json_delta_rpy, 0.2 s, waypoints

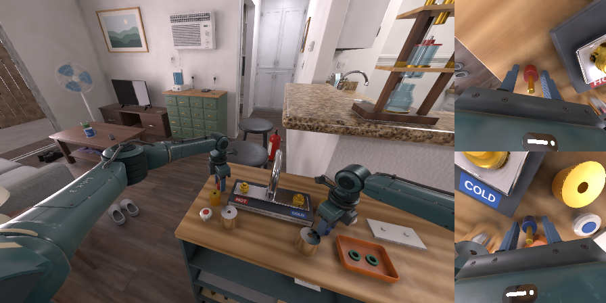R 516 -176 19, 0 1 -100, 71 -70 0, 46. L 597 222 18, -1 -1 -100, -70 -71 1, 46. Base. Camera 115 28 496, 81 27 -51, 32 -95 0

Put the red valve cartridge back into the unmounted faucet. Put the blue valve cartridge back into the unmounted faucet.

{"right": {"position": {"x": 0.0, "y": -0.1, "z": 0.0}, "rotation": {"roll": 0.5, "pitch": 0.2, "yaw": 0.0}, "grip": 0.07}, "left": {"position": {"x": 0.0, "y": 0.0, "z": 0.1}, "rotation": {"roll": 0.0, "pitch": -0.1, "yaw": 0.0}, "grip": 0.06}, "base": {"forward": 0.1, "left": -0.1, "turn_left": 0.0}}
